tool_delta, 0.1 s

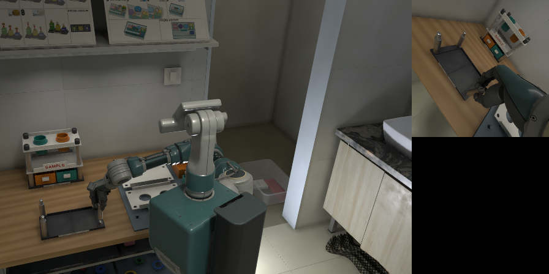R -323 986 1250, 0 100 0, -74 0 68, 12, tips 16 33 124, 24 58 125, 6 61 125, -10 43 56, -22 41 51. Base. Camera 1092, 4 47 88, 100 -7 0

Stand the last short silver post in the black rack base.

R500501503502500500488t501511497i498494498m501495498r500499500l500500500 B500500500
